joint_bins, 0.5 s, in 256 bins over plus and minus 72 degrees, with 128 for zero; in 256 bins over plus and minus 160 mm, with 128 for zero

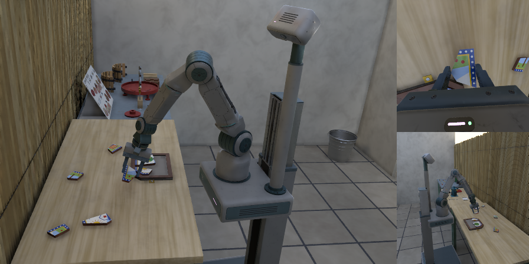R joints -25 27 -42 131 60 21 34, 484 -88 73, 28 -5 -96, 94 -18 28, 53. Torso joints 529. Base. Camera 607 1358 895, -25 -88 -40, -97 25 6

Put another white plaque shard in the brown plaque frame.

150 115 140 139 102 121 61 92 128 128 128 128
